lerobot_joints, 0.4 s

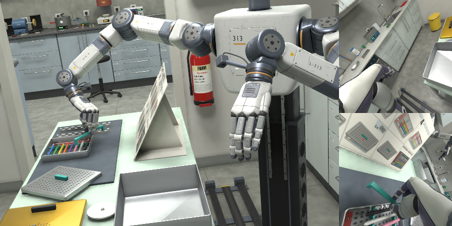R joints 35 105 -77 75 -24 74 31, 274 -629 83, 26 0 -97, 1 100 0, 0, tips 15 36 124, 16 58 126, 7 44 67, -10 40 60, -20 39 55. L joints 64 33 -46 102 42 -98 45, 614 165 248, 0 0 -100, -100 0 0, 96, tips 15 12 123, 21 -106 124, 4 -106 125, -13 -107 122, -28 -104 102. Torso joints 751. Base. Camera 1487 538 631, -80 -52 -30, -51 85 -11
{"right_j1.pos": 35.0, "right_j2.pos": 104.9, "right_j3.pos": -77.5, "right_j4.pos": 75.1, "right_j5.pos": -23.8, "right_j6.pos": 73.7, "right_j7.pos": 30.7, "right_grip.pos": 0, "right_thumb_x.pos": 15.0, "right_thumb_y.pos": 35.7, "right_thumb_z.pos": 124.3, "right_index_x.pos": 15.8, "right_index_y.pos": 57.9, "right_index_z.pos": 126.0, "right_middle_x.pos": 6.6, "right_middle_y.pos": 43.8, "right_middle_z.pos": 66.7, "right_ring_x.pos": -9.5, "right_ring_y.pos": 39.8, "right_ring_z.pos": 60.0, "right_little_x.pos": -20.3, "right_little_y.pos": 38.6, "right_little_z.pos": 54.7, "left_j1.pos": 64.5, "left_j2.pos": 32.7, "left_j3.pos": -45.6, "left_j4.pos": 102.4, "left_j5.pos": 42.2, "left_j6.pos": -98.2, "left_j7.pos": 45.2, "left_grip.pos": 100, "left_thumb_x.pos": 15.1, "left_thumb_y.pos": 12.0, "left_thumb_z.pos": 123.1, "left_index_x.pos": 21.1, "left_index_y.pos": -105.7, "left_index_z.pos": 124.2, "left_middle_x.pos": 4.0, "left_middle_y.pos": -106.2, "left_middle_z.pos": 125.3, "left_ring_x.pos": -12.5, "left_ring_y.pos": -106.9, "left_ring_z.pos": 121.5, "left_little_x.pos": -28.1, "left_little_y.pos": -104.4, "left_little_z.pos": 102.2, "t1.pos": 751.2, "forward.pos": 0.0, "left.pos": 0.0, "turn_left.pos": 0.0}

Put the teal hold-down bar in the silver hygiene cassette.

{"right_j1.pos": 34.8, "right_j2.pos": 103.3, "right_j3.pos": -77.3, "right_j4.pos": 70.3, "right_j5.pos": -17.7, "right_j6.pos": 67.0, "right_j7.pos": 41.0, "right_grip.pos": 1, "right_thumb_x.pos": 16.1, "right_thumb_y.pos": 45.6, "right_thumb_z.pos": 121.7, "right_index_x.pos": 18.0, "right_index_y.pos": 47.9, "right_index_z.pos": 123.0, "right_middle_x.pos": 6.6, "right_middle_y.pos": 43.7, "right_middle_z.pos": 66.4, "right_ring_x.pos": -9.7, "right_ring_y.pos": 40.0, "right_ring_z.pos": 59.6, "right_little_x.pos": -19.6, "right_little_y.pos": 38.4, "right_little_z.pos": 54.8, "left_j1.pos": 64.5, "left_j2.pos": 32.7, "left_j3.pos": -45.6, "left_j4.pos": 102.4, "left_j5.pos": 42.2, "left_j6.pos": -98.2, "left_j7.pos": 45.3, "left_grip.pos": 100, "left_thumb_x.pos": 15.1, "left_thumb_y.pos": 12.0, "left_thumb_z.pos": 123.1, "left_index_x.pos": 21.1, "left_index_y.pos": -105.7, "left_index_z.pos": 124.2, "left_middle_x.pos": 4.0, "left_middle_y.pos": -106.2, "left_middle_z.pos": 125.3, "left_ring_x.pos": -12.5, "left_ring_y.pos": -106.9, "left_ring_z.pos": 121.5, "left_little_x.pos": -28.1, "left_little_y.pos": -104.4, "left_little_z.pos": 102.2, "t1.pos": 751.2, "forward.pos": 0.0, "left.pos": 0.0, "turn_left.pos": 0.0}
